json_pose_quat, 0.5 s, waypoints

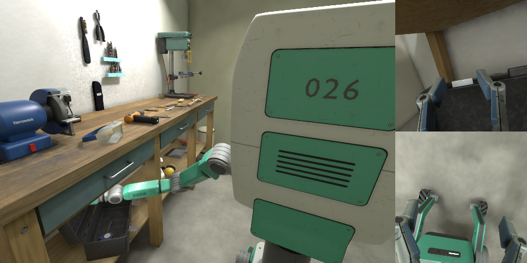R 401 -8 199, 0 0 -100, 0 -100 0, 116. L -219 988 338, -65 76 5, 76 65 0, 53. Base. Camera -657 78 958, 86 42 -31, 44 -90 3
{"right": {"position": [0.401, -0.008, 0.199], "rotation": [0.001, 1.000, 0.000, -0.001], "gripper": 0.116}, "left": {"position": [-0.219, 0.988, 0.338], "rotation": [0.658, -0.288, -0.626, -0.303], "gripper": 0.053}, "base": [0.000, 0.000, 0.000]}

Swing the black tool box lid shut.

{"right": {"rotation": [0.000, 1.000, 0.000, -0.001]}, "left": {"position": [-0.219, 0.989, 0.338], "rotation": [0.657, -0.288, -0.627, -0.303], "gripper": 0.025}}
